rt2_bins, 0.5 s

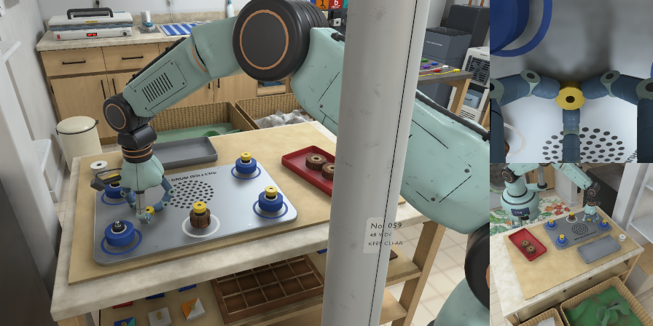R 339 513 20, 0 0 -100, 100 4 0, 22, tips 0 -21 132, 17 9 132, -15 8 132. Base. Camera -303 317 524, 86 -3 -50, -4 -100 0

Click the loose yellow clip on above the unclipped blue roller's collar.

0 119 132 150 128 128 128 243 128 126 131 131 130 132 125 129 133 128 128 128
